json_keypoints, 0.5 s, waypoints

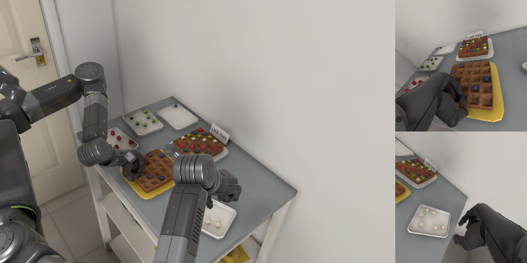R 492 -282 173, 0 0 -100, 98 18 0, 12, tips 15 27 125, 15 66 126, 6 44 74, -10 40 66, -22 39 60. L 397 24 28, 20 -19 -96, -78 -63 -3, 3, tips 18 -33 106, 19 -58 108, 6 -44 69, -10 -41 62, -22 -40 55. Base. Camera 145 -672 827, 44 63 -63, 85 -53 6
{"right": {"points": [492.4, -282.6, 293.1, 476.1, -284.9, 173.2, 507.9, -279.1, 173.1], "thumb": [15.0, 27.3, 124.6], "index": [15.1, 65.8, 125.6], "middle": [6.2, 43.7, 74.2], "ring": [-9.7, 40.1, 65.9], "little": [-21.6, 39.2, 59.6]}, "left": {"points": [373.0, 46.8, 143.6, 387.6, 16.6, 27.8, 405.7, 31.3, 28.6], "thumb": [18.1, -32.8, 106.2], "index": [18.7, -58.1, 107.7], "middle": [6.0, -44.1, 69.2], "ring": [-9.9, -40.6, 61.6], "little": [-21.7, -40.2, 55.4]}, "base": [0.0, 0.0, 0.000]}

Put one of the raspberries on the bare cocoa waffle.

{"right": {"points": [492.4, -282.5, 293.1, 476.1, -285.0, 173.1, 507.9, -279.2, 173.0], "thumb": [15.2, 27.7, 124.4], "index": [15.3, 65.9, 125.6], "middle": [6.2, 43.6, 74.2], "ring": [-9.7, 40.1, 66.1], "little": [-21.3, 39.3, 59.8]}, "left": {"points": [378.4, 72.0, 158.4, 386.8, 44.0, 41.0, 411.2, 63.7, 42.2], "thumb": [16.9, -28.0, 106.4], "index": [17.8, -64.8, 107.5], "middle": [6.0, -44.1, 72.2], "ring": [-9.9, -40.6, 63.6], "little": [-21.7, -39.2, 57.4]}, "base": [-0.1, -0.1, 0.000]}
